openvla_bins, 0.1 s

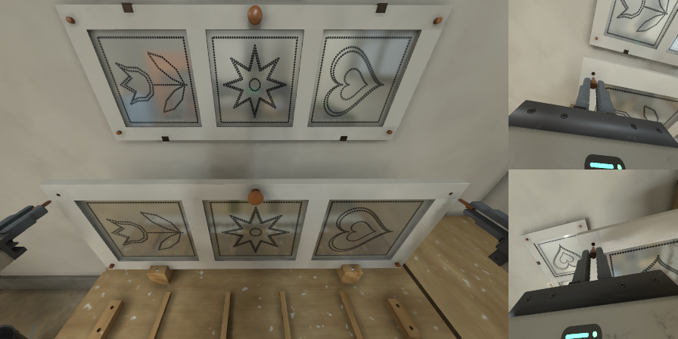R 493 91 376, -1 -53 85, 0 85 53, 12. L -484 94 371, -1 -52 85, 100 0 1, 12. Base. Head 0 32. Camera 1379, 0 -85 -52

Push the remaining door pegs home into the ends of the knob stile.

128 127 129 128 128 128 1 128 127 130 128 128 128 1 128 128 128 128 128
